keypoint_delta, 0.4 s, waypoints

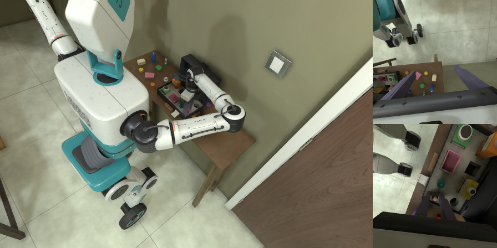R 137 933 758, 0 100 0, 55 -1 84, 29. L -272 718 1059, 0 100 0, -70 0 71, 128. Base. Camera 980, 11 81 58, 99 -14 0

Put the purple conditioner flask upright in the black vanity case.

R500461500 B500500500
